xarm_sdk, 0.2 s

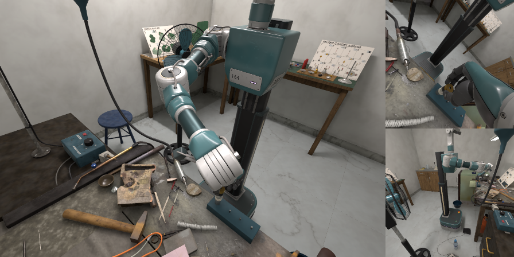R 427 166 900, -1 1 -100, -96 -27 1, 17, tips 15 31 124, 22 61 125, 4 65 125, -13 60 122, -27 61 109. Base. Camera 765 335 1371, -62 -53 -58, -68 74 5
arm.set_servo_cartesian([426.6, 166.4, 900.0, 179.4, 0.8, -74.5])
arm.set_gripper_position(148)
arm.move_thumb(15.1, 31.3, 123.6)
arm.move_index(21.9, 60.7, 124.8)
arm.move_middle(4.1, 65.4, 125.0)
arm.move_ring(-12.6, 59.8, 121.7)
arm.move_little(-27.2, 61.0, 108.8)
base.move(0.0, 0.0, 0.0)

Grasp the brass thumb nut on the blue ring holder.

arm.set_servo_cartesian([422.4, 167.2, 898.8, 179.3, 1.6, -103.6])
arm.set_gripper_position(16)
arm.move_thumb(15.6, 44.0, 119.7)
arm.move_index(21.0, 56.7, 123.6)
arm.move_middle(4.4, 61.5, 123.8)
arm.move_ring(-12.6, 59.8, 121.8)
base.move(0.1, 0.2, 0.0)
